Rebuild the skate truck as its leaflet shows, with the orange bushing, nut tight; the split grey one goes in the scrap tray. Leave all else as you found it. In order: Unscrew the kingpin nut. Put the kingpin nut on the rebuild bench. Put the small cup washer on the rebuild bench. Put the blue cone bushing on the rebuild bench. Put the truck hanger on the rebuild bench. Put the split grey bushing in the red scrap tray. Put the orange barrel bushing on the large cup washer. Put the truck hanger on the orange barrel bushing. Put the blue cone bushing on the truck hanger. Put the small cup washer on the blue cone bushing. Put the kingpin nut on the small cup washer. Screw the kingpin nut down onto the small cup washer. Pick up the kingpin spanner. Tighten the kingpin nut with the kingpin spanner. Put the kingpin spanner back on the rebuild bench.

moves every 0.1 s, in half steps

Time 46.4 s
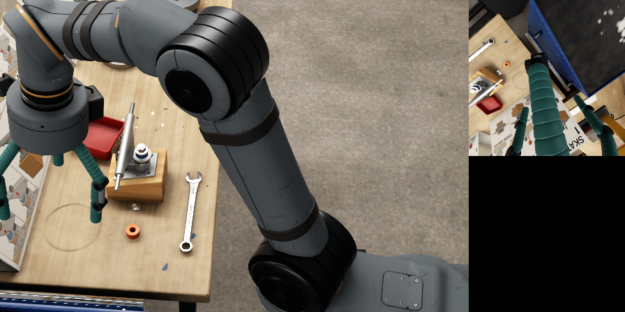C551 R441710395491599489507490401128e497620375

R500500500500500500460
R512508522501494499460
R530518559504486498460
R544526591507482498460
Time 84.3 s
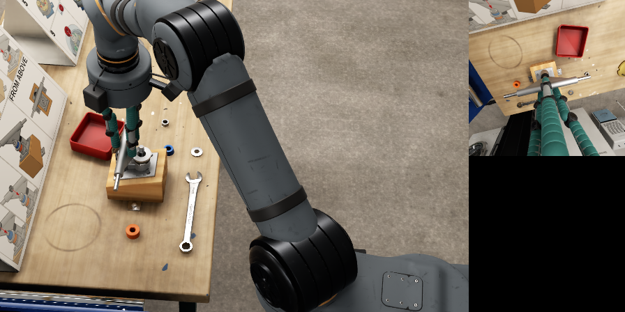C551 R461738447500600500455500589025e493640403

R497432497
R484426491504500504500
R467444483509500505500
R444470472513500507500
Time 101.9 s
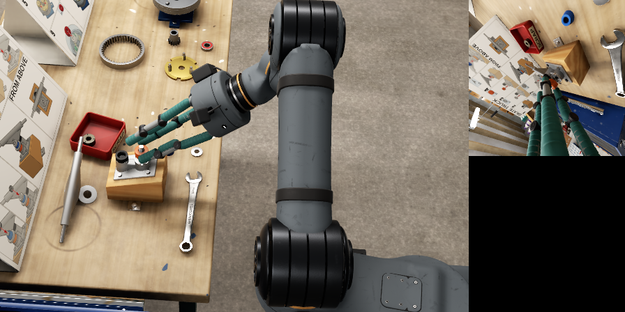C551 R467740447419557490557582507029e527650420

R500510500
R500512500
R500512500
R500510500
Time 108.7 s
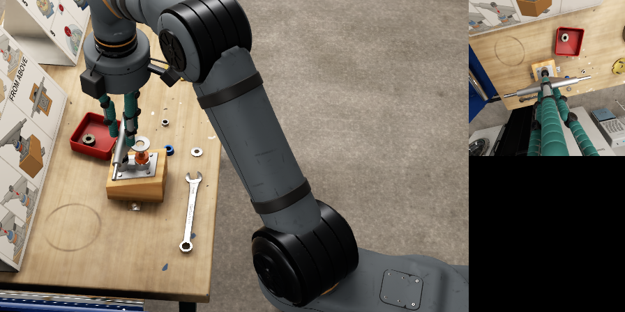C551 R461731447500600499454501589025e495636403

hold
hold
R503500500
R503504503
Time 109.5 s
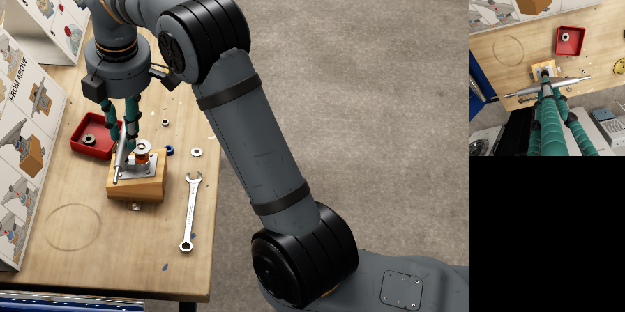C551 R461733447500600500454500589025e494637403

R500510500
R500510500
R501510499
R500510500
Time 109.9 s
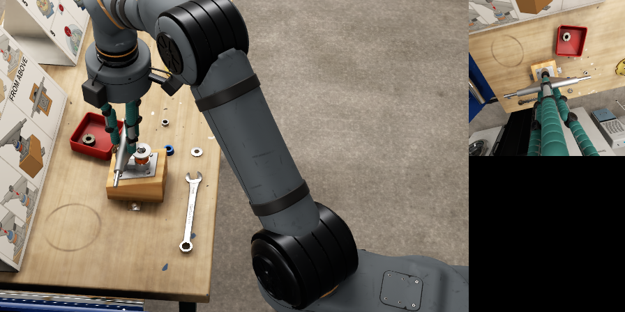C551 R461735447500600500454500589025e494638404

R500510500
R500510500500498500500
R501510501
R500510500
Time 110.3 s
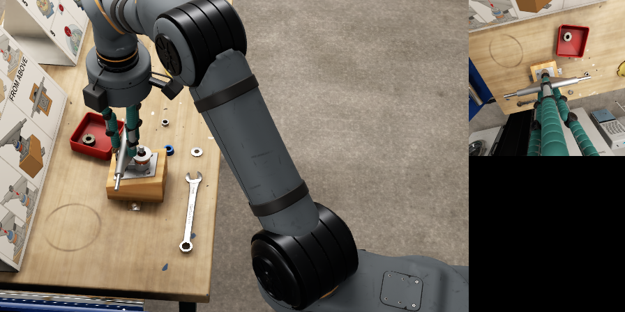C551 R461738447500600500454500589025e493639404

R500510500
hold
R501508499500500500500
hold
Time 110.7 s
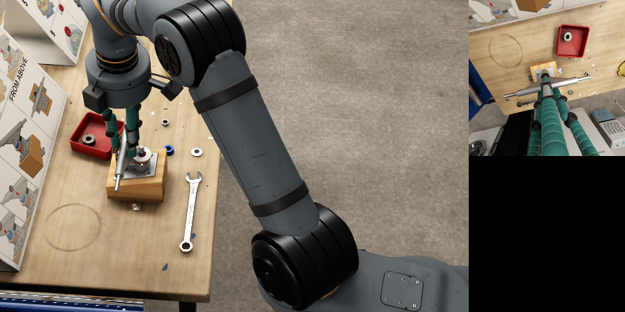C551 R461738447501600500454500589025e493639404

R500500500
hold
hold
hold
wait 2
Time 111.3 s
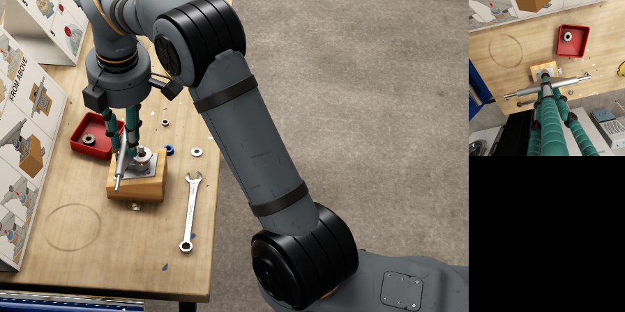C551 R461738447501600500454500589025e493639405

R500500500500500500514
hold
hold
hold
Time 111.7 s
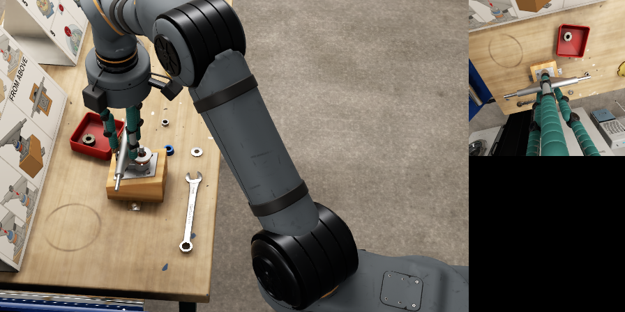C551 R461738447501600500454500589037e493639405

hold
hold
hold
R501484499
R503464500500502500494
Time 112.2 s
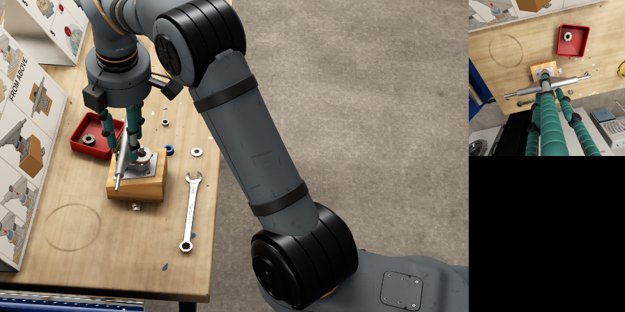C551 R461737447501600500454500589039e493638404

R510458510499520510500
R522466521494544521500
R536484534488564530500
R545500545483576536500
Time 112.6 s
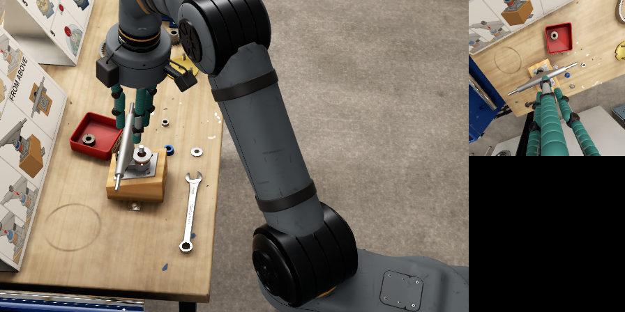C551 R465730451487599498481500598033e502634405

R551516548477578539500
R549526547471578539500
R545536543464576538500
R541546541457574537500
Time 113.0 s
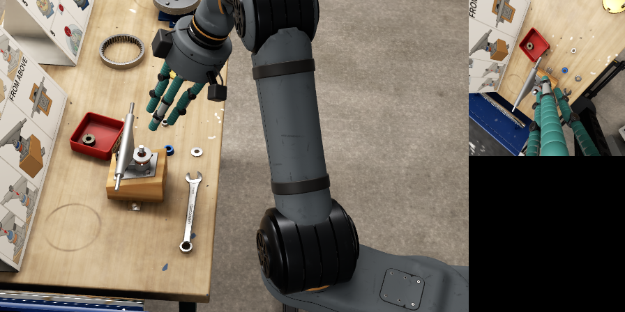C551 R476735461457590494537523590033e517636417

R535554536452570537500
R529560530447568535500
R522564523443564534500
R513566515441558533500
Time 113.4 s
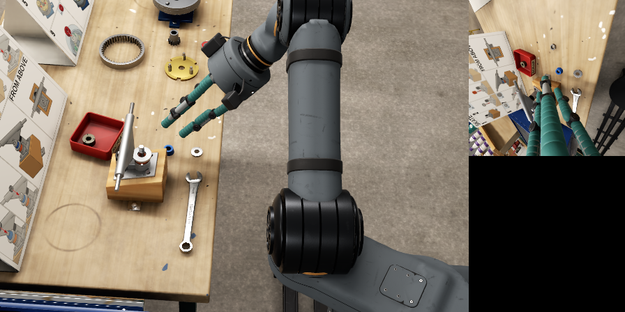C551 R482747467432573490562564546033e532651434

R507558507448546528500
R503544503461532521500
R499524499478518512500
hold
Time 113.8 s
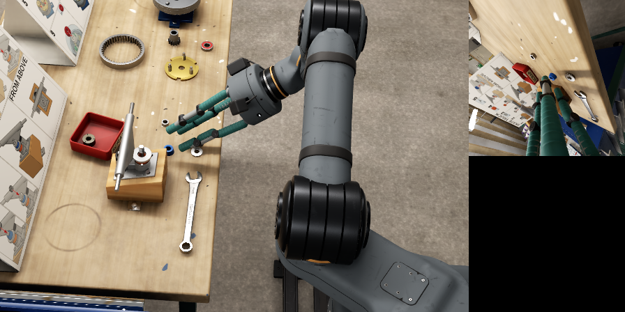C551 R483757469419557489557582508033e540666442

R499502499
hold
hold
R491510497
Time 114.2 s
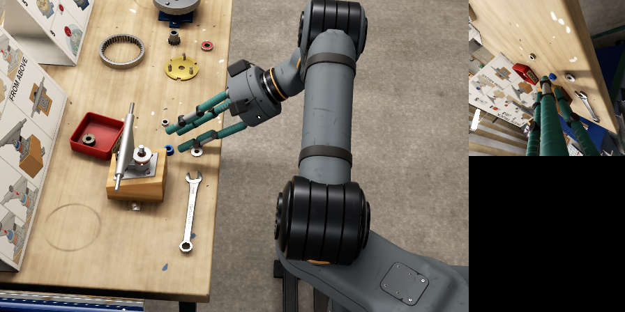C551 R483757468419557490557582507033e540666442

R480524495
R474526495
R479520496
R487514499
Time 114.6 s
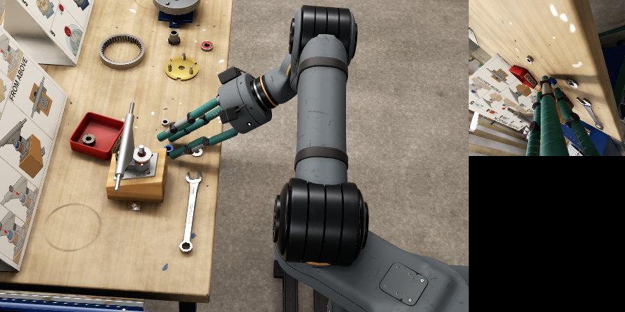C551 R478762468419557490557582507033e537670443

R493510499
hold
R497502500
R497502500499500499487
